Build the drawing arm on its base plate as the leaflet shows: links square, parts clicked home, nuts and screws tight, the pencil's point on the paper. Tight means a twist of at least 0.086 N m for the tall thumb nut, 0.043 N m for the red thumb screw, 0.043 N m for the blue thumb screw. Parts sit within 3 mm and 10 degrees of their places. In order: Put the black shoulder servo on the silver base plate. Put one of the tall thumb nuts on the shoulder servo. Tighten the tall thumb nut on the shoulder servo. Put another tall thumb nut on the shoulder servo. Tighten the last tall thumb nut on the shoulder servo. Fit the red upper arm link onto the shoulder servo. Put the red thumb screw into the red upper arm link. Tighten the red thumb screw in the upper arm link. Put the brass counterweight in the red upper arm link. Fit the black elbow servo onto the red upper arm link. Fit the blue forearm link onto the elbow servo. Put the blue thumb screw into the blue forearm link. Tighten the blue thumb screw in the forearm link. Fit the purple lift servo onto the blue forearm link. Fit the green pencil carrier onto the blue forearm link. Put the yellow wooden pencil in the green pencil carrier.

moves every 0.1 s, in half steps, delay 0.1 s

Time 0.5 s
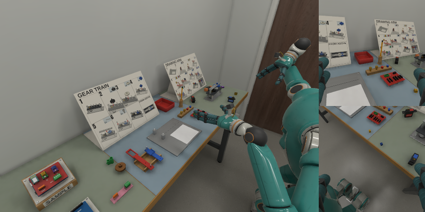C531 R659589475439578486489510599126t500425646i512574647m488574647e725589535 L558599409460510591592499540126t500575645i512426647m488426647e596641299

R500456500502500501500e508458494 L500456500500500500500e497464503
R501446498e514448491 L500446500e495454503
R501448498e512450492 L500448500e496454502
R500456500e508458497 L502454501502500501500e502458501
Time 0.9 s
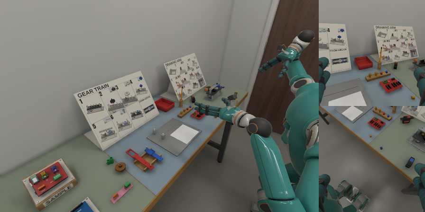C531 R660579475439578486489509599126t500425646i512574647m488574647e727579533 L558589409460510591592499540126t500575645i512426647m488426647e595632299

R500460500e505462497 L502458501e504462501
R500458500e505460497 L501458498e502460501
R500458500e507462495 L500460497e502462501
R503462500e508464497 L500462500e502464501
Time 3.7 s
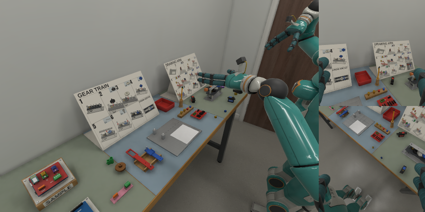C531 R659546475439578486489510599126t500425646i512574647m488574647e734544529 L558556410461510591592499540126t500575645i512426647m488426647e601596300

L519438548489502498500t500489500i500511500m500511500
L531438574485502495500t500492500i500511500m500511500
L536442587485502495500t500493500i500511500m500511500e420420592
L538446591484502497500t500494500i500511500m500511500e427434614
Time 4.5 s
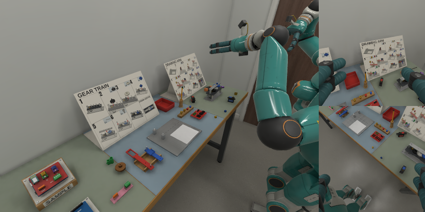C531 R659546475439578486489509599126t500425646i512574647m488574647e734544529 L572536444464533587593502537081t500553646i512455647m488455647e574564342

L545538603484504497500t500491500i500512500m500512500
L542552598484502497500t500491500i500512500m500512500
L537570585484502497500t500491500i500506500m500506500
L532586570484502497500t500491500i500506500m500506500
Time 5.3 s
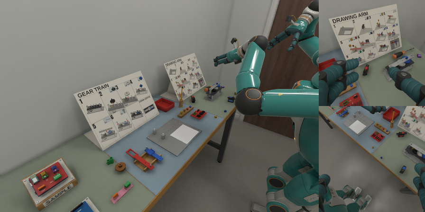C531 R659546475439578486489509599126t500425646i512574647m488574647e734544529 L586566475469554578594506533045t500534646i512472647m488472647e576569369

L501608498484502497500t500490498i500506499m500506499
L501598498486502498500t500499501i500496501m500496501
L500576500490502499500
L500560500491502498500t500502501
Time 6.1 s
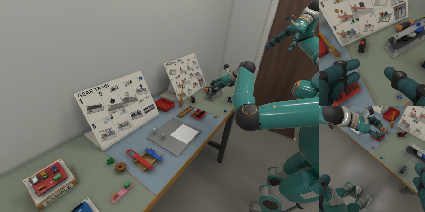C531 R659546475439578486489509599126t500425646i512574647m488574647e734544529 L586599476473567569595508530038t500528646i512473647m488473647e579583368

hold
B506501497
B518503490
B533506482
B545508475
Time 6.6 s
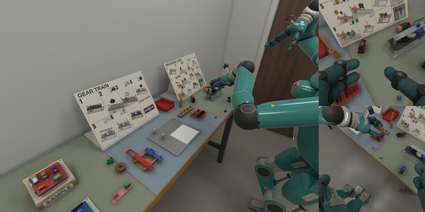C531 R659546476439578487490509599126t500425646i512574647m488574647e733544530 L585598478473567570595508529038t500528646i512473647m488473647e575583370

B553509471
B557509470
B556509470
B550508473
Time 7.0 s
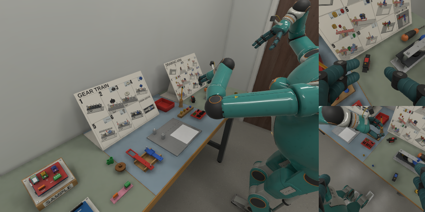C531 R641546490438578492500509600126t500425646i512574647m488574647e721544536 L568599498480567572598508519038t500528646i512473647m488473647e547583395

B539506478
B526504485
B512502493
hold
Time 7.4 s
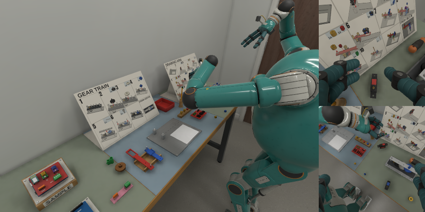C531 R632546499438578496506510599126t500425646i512574647m488574647e715544540 L560599512485567572599508513038t500528646i512473647m488473647e535583407

hold
hold
hold
hold
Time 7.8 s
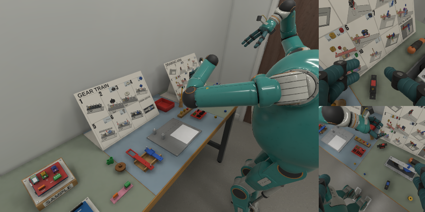C531 R633546498438578496506509599126t500425646i512574647m488574647e716544540 L561599511485567573599508514038t500528646i512473647m488473647e536583406

hold
hold
hold
hold
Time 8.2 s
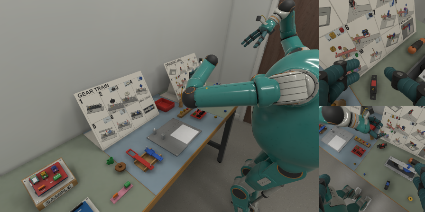C531 R633546499438578496506509599126t500425646i512574647m488574647e716544540 L561599512485567573599508514038t500528646i512473647m488473647e536583406

L499522502490500499500
L500546503480500496500
L502564504473500495500
L499576504467500495500
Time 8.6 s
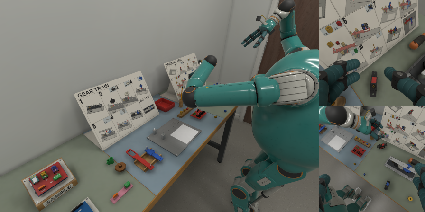C531 R633546499438578496506509599126t500425646i512574647m488574647e716544540 L560606512486574566599507513038t500528646i512473647m488473647e537583410

L499576504466500494500
L499570504470500495500
L500556503477500496500
L500542503484500497500
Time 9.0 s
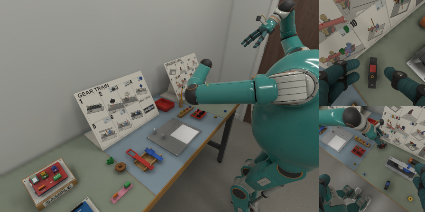C531 R633546499438578496506509599126t500425646i512574647m488574647e716544540 L560622513489588546599506511038t500528646i512473647m488473647e541583417

L500524500
hold
hold
hold
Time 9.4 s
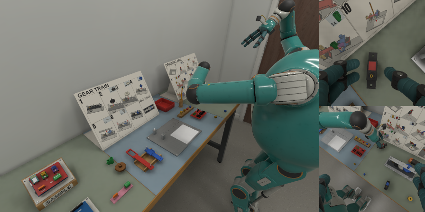C531 R633546499438578496506509599126t500425646i512574647m488574647e716544540 L560627512490590542599506511038t500528646i512473647m488473647e542584418

L499514502499498502500
L499530502
L500538500500498500500
L500536500
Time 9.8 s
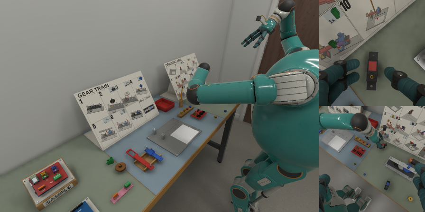C531 R633546499438578496506509599126t500425646i512574647m488574647e716544540 L560630513489591541599507512038t500528646i512473647m488473647e543585418

L501536498
L500534500
L500522500
hold
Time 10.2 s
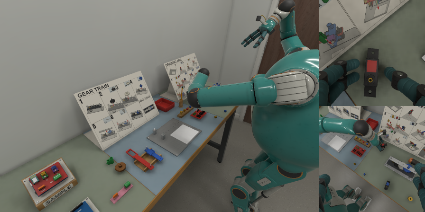C531 R633546499438578496506509599126t500425646i512574647m488574647e716544540 L560638513489591541599506512038t500528646i512473647m488473647e544590417

hold
hold
Lt500495500i500505500m500505500
hold
Lt500495500i500505500m500505500
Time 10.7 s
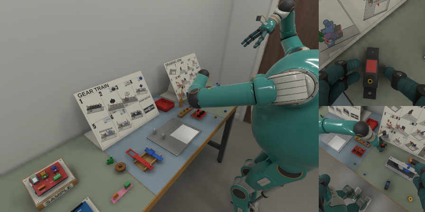C531 R633546499438578496506509599126t500425646i512574647m488574647e716544540 L560639513489590541599506512031t500525646i512476647m488476647e544590417

Lt500495500i500505500m500505500
Lt500495500i500505500m500505500
Lt500495500i500505500m500505500
Lt500495500i500505500m500505500
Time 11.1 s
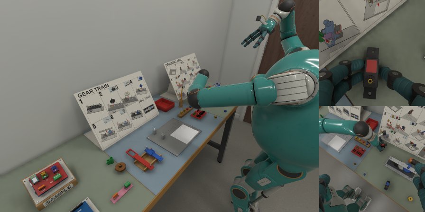C531 R633546499438578496506509599126t500425646i512574647m488574647e716544540 L560639513489590541599506512022t500520646i512481647m488481647e544590417

Lt500495500i500505500m500505500
Lt500499500i500501500m500501500
Lt500488495i500509496m500509496
Lt500478488i500517492m500517492
Lt500470483i500523489m500523489
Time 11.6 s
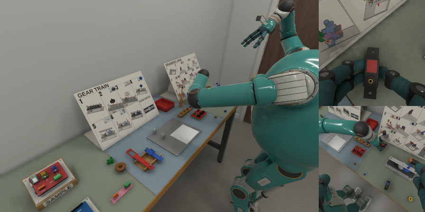C531 R633546499438578496506509599126t500425646i512574647m488574647e716544540 L560639513489590541599506512015t500517646i512484647m488484647e544590417

hold
Li500523490m500523490
hold
hold
L496480489500496500500
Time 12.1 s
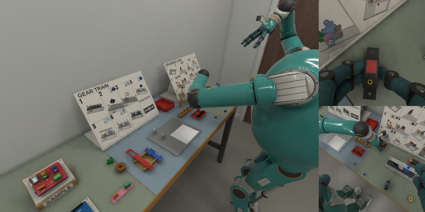C531 R633546499438578496506509599126t500425646i512574647m488574647e716544540 L560639513489590541599506512014t500515645i512484646m488484646e544590417

L492460472500492500500
L482458442500488500500e473492458
L474466414497484500500e466500433
L469470399497480500500
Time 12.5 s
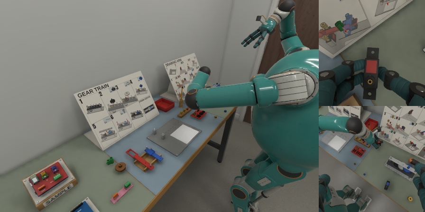C531 R633546499438578496506510599126t500425646i512574647m488574647e716544540 L556631500485591540598507521014t500515645i512484646m488484646e538588408

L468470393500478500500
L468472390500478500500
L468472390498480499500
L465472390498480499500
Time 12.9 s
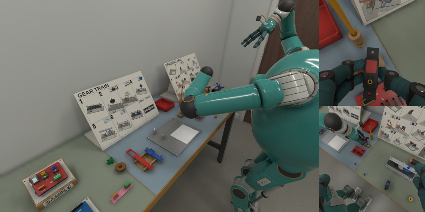C531 R633546499438578496506510599126t500425646i512574647m488574647e716544540 L550625480479590538593507535014t500515645i512484646m488484646e532586393

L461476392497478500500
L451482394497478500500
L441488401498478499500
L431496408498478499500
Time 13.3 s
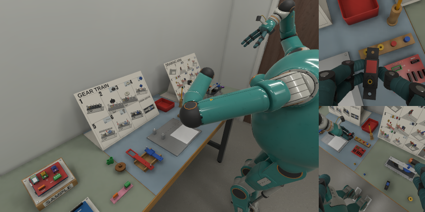C531 R633546499438578496506510599126t500425646i512574647m488574647e716544540 L540620456474590534587507549014t500515645i512484646m488484646e529581371

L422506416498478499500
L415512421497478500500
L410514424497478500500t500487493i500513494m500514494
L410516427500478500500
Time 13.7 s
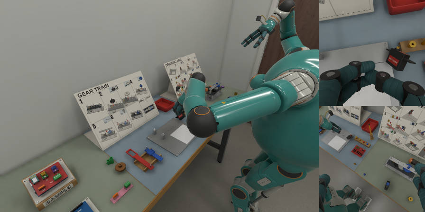C531 R633546499438578496506510599126t500425646i512574647m488574647e716544540 L520622436469591527576507565000t500499637i512497642m488497642e533571345

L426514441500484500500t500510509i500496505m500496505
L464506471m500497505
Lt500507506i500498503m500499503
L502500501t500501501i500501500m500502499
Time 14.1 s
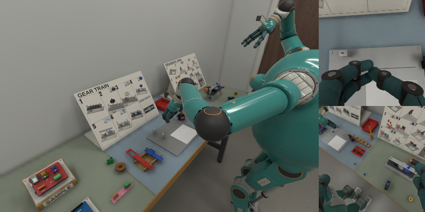C531 R633546499438578496506509599126t500425646i512574647m488574647e716544540 L510623428467591525571506570000t500506645i512493646m488494647e536567339

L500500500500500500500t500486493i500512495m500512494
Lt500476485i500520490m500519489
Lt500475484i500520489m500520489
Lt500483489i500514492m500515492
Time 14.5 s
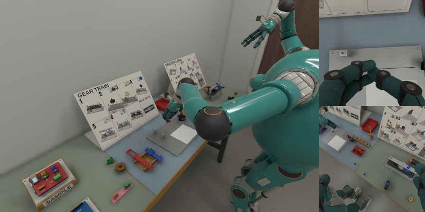C531 R633546499438578496506509599126t500425646i512574647m488574647e716544540 L510623428467591525571506570000t500501642i512498645m488498644e536567339

L503500505498494499500t500488492i500510494m500511494
L517502523495470496500t500498497i500501498m500501498
L530504539492446493500t500516502i500485502m500484502
L536502547491434492500t500525502i500475502m500479502
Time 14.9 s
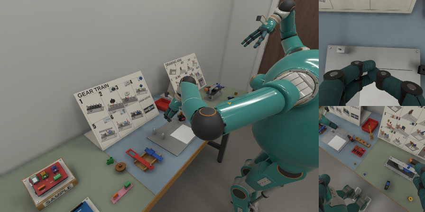C531 R633546499438578496506509599126t500425646i512574647m488574647e716544540 L513624431466592518560506580000t500503642i512497644m488497644e534570343

L537502548492432491500t500526503i500478502m500478502
L539504547495432490500t500516501i500485501m500484501e485524606
L537504546495432490500m500492501e487494597
L534502546496432489500e489474589
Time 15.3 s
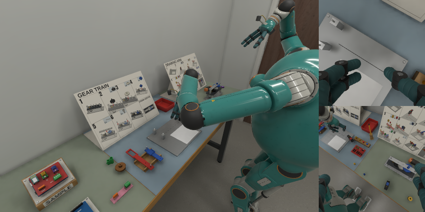C531 R633546499438578496506509599126t500425646i512574647m488574647e716544540 L522625442471596494507508599038t500529645i512473647m488473647e528578371

L534504546499432489500i500499500m500499500e493468578
L536506544501432487500t500499501e496466568
L534506543502434489500i500501500e500466558
L529510536502442491500e502478547
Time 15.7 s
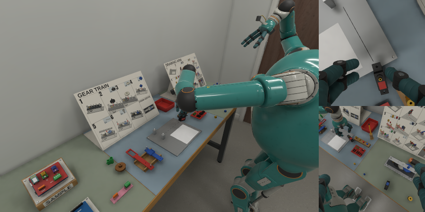C531 R633546499438578496506509599126t500425646i512574647m488574647e716544540 L529626450484597484464509593039t500529645i512472647m488473647e528573384

L525514529504456493500
L512510516504476495500
L503502505501492498500
hold
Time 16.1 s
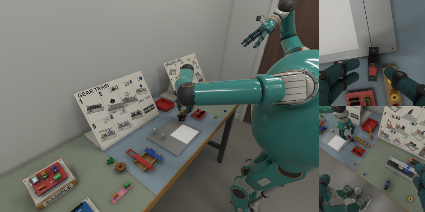C531 R633546499438578496506509599126t500425646i512574647m488574647e716544540 L533628455493598483440510580038t500528646i512473647m488473647e528571391

hold
L500518500500500500500
L498536499499498502500
L500542497
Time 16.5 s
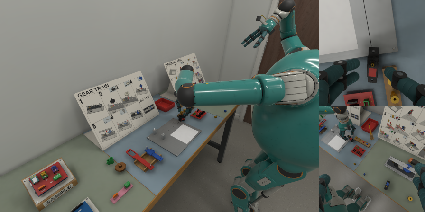C531 R633546499438578496506509599126t500425646i512574647m488574647e716544540 L533631455493598482440510579038t500528646i512473647m488473647e528572392

L500536500
L500524500
hold
hold
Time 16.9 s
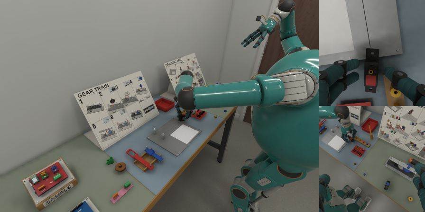C531 R633546499438578496506509599126t500425646i512574647m488574647e716544540 L533637455492598481439510579038t500528646i512473647m488473647e529576392

hold
Lt500494500i500505500m500505500
hold
Lt500494500i500505500m500505500
Lt500494500i500505500m500505500
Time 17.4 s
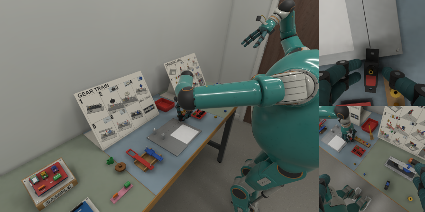C531 R633546499438578496506509599126t500425646i512574647m488574647e716544540 L533637455492598482439510579028t500523646i512478647m488477647e529576392

Lt500494500i500505500m500505500
Lt500494500i500505500m500505500
Lt500494500i500505500m500505500
Lt500499500i500506500m500505500
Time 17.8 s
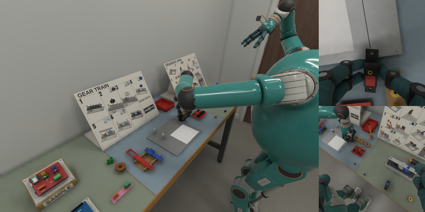C531 R633546499438578496506509599126t500425646i512574647m488574647e716544540 L533637455492598482439510579018t500517646i512482647m488482647e529576392

Lt500498499i500502499m500501499
Lt500487494i500509496m500509496
Lt500475487i500517492m500516493
Lt500469482i500523489m500522490
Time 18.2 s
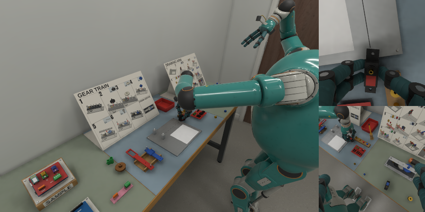C531 R633546499438578496506509599126t500425646i512574647m488574647e716544540 L533637455492598482439510579015t500516646i512484646m488483646e529576392

Lt500470483
Lt500471484m500522490
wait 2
L495474496501482498500
L488450490501464498500
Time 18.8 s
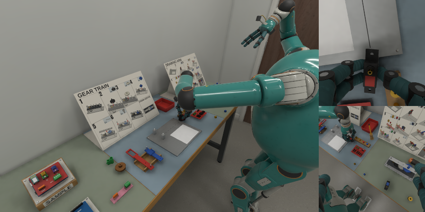C531 R633546499438578496506509599126t500425646i512574647m488574647e716544540 L533637455492598482439510579014t500514645i512484646m488484646e529576392

L473446474504448498500
L462458459505438497500
L454464452505434497500
L453466451505434497500
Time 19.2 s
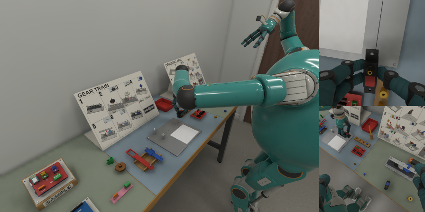C531 R633546499438578496506509599126t500425646i512574647m488574647e716544540 L528627450500599483415509552014t500514645i512484646m488484646e527571384

L451470450506434500500
L450478448506434500500
L448488447506434500500
L448496444504434501500
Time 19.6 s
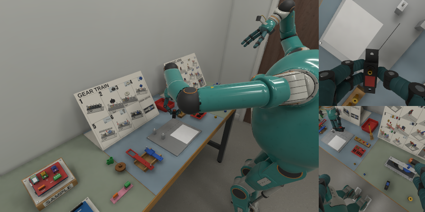C531 R633546499438578496506510599126t500425646i512574647m488574647e716544540 L516620437509599492400509498014t500514645i512484646m488484646e527567367

L448504444505434504500
L449512445505434504500
L451518447505434504500
L454524449505438504500
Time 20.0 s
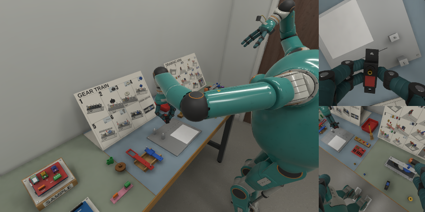C531 R633546499438578496506510599126t500425646i512574647m488574647e716544540 L505622425509600501414508450014t500514645i512484646m488484646e529565355

L462528459503450505500
L474528472502466504500
L488518487502482501500
hold
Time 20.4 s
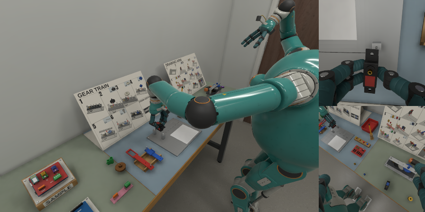C531 R633546499438578496506509599126t500425646i512574647m488574647e716544540 L497627418505600506435508425014t500514645i512484646m488484646e531565349

hold
hold
L501502498502500501500
L501504496503498503500t500472485i500524489m500523490
L502508494
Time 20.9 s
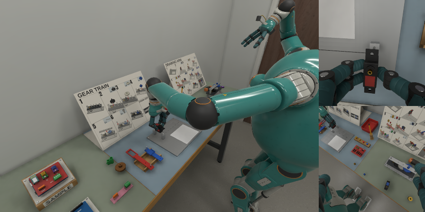C531 R633546499438578496506509599126t500425646i512574647m488574647e716544540 L497628417505600507435508424014t500514645i512484646m488484646e531565349

L503510497
L500510500
L500512500
L500512500
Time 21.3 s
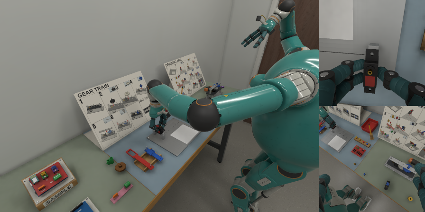C531 R633546499438578496506509599126t500425646i512574647m488574647e716544540 L497630417504600508436508424014t500514645i512484646m488484646e532566347

L500510500
L500510500
L500512500
L500512500
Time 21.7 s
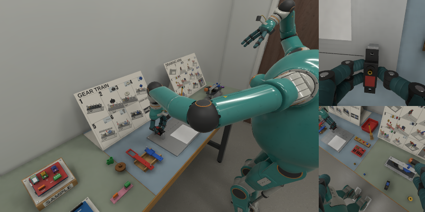C531 R633546499438578496506509599126t500425646i512574647m488574647e716544540 L497633417504600508436508424014t500514645i512484646m488484646e532567348

L500510500
L500510500
L500510500
L500510500
